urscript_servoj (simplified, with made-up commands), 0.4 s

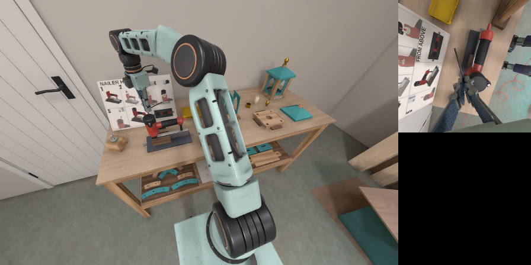R joints -1 40 35 62 -22 84 -88, 591 197 224, 1 0 -100, -87 -49 0, 3. Torso joints 279. Base. Camera -4 111 616, 66 -20 -72, -30 -96 0
servoj([-0.0129, 0.7043, 0.6184, 1.0832, -0.3915, 1.4584, -1.5298])
rq_move(250)
set_torso([0.279])
set_base([0.000, 0.000, 0.0000])

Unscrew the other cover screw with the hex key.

servoj([0.0609, 0.7597, 0.7977, 1.0677, -0.5173, 1.4981, -2.3993])
rq_move(255)
